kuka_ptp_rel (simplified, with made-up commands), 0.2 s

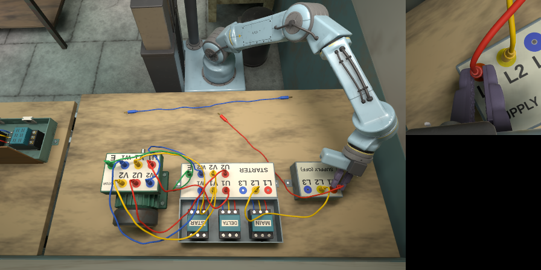R joints 36 42 -36 67 -28 57 43, 368 -615 90, -24 -64 -73, -94 35 0, 10. Torso joints 292. Base. Camera 13 -753 779, -3 40 -92, 100 -1 -4

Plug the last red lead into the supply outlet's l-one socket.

PTP_REL {A1 -0.16, A2 0.30, A3 -0.05, A4 0.93, A5 0.24, A6 -1.25, A7 0.91}
GRIP(0.0)
